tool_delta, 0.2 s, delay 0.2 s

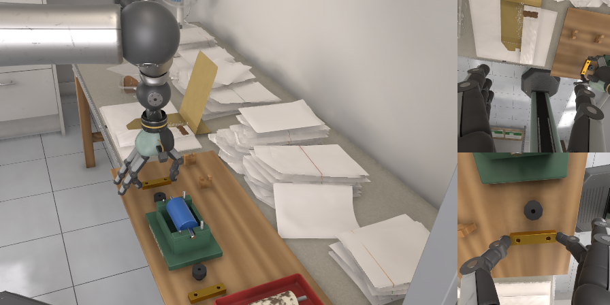R -139 670 932, 0 100 -1, -91 0 -42, 69, tips 0 -45 145, 23 90 139, 0 41 147, -23 89 140. L -217 406 1177, 0 100 0, 48 0 -88, 126, tips 0 76 145, 23 -74 147, 0 -74 147, -23 -74 147. Base. Camera 726, 3 53 85, 100 -6 0

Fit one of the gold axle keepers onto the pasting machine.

R511500443500500500485t500512499i500493504m500482497r500496502 L500500500500500500500 B500500500
